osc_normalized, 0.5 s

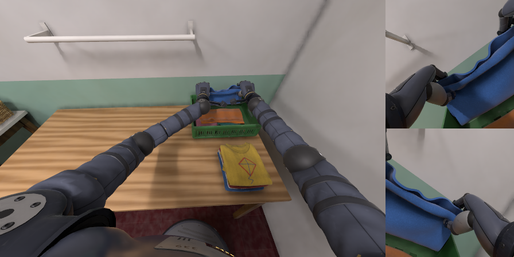R 870 -83 185, 70 19 -68, 66 17 73, 8, tips 17 35 123, 21 59 125, 4 58 124, -13 55 122, -28 56 109. L 810 110 184, 72 13 -68, -67 -12 -73, 9, tips 15 -35 124, 22 -59 125, 4 -59 125, -12 -54 122, -28 -90 109. Base. Head 14 48. Camera 127 19 616, 65 16 -74, 24 -97 0

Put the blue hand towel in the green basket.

[-0.036, -0.024, -0.194, -0.023, 0.061, -0.011, 1.00, 0.000, 0.000, 0.000, 0.000, 0.000, 0.000, 0.000, 0.000, 0.000, 0.000, 0.000, 0.000, 0.000, 0.000, 0.000, -0.035, -0.015, -0.195, -0.018, 0.080, 0.000, 1.00, 0.000, 0.000, 0.000, 0.000, 0.000, 0.000, 0.000, 0.000, 0.000, 0.000, 0.000, 0.000, 0.000, 0.000, 0.000, 0.000, 0.000, 0.000, 0.000, 0.000]
